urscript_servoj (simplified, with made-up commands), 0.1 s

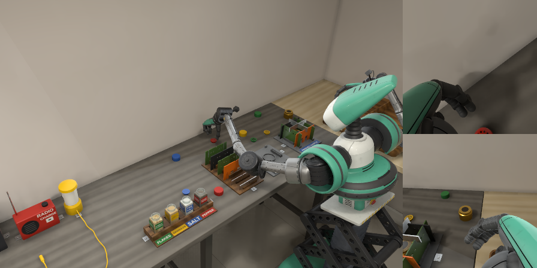R joints -14 61 71 118 106 -91 33, 375 -395 207, 5 63 -78, 99 -12 -3, 60, tips 16 9 125, 24 84 125, 6 84 125, -10 41 66, -22 39 59. L joints 82 23 -44 60 39 -76 22, 742 207 41, -1 0 -100, -100 -1 1, 54, tips 15 -12 124, 24 -81 125, 7 -82 125, -10 -40 66, -21 -39 60. Torso joints 168. Base. Camera -500 1246 1130, 66 -51 -56, -61 -79 0
right: servoj([-0.2476, 1.0653, 1.2395, 2.0657, 1.8536, -1.5874, 0.5732])
right: rq_move(95)
right: set_thumb([0.016, 0.009, 0.125])
right: set_index([0.024, 0.084, 0.125])
right: set_middle([0.006, 0.084, 0.125])
right: set_ring([-0.010, 0.041, 0.066])
right: set_little([-0.022, 0.039, 0.059])
left: servoj([1.4232, 0.4078, -0.7660, 1.0492, 0.6801, -1.3180, 0.3863])
left: rq_move(112)
left: set_thumb([0.015, -0.012, 0.124])
left: set_index([0.024, -0.081, 0.125])
left: set_middle([0.007, -0.082, 0.125])
left: set_ring([-0.010, -0.040, 0.066])
left: set_little([-0.021, -0.039, 0.060])
set_torso([0.168])
set_base([0.000, 0.000, 0.0000])

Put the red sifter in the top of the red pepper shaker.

right: rq_move(94)
right: set_thumb([0.015, 0.009, 0.125])
right: set_little([-0.021, 0.039, 0.059])
left: servoj([1.4203, 0.4103, -0.7651, 1.0540, 0.6810, -1.3191, 0.3873])
left: rq_move(111)
left: set_ring([-0.010, -0.040, 0.065])
left: set_little([-0.021, -0.039, 0.059])
set_base([0.000, 0.000, 0.0004])
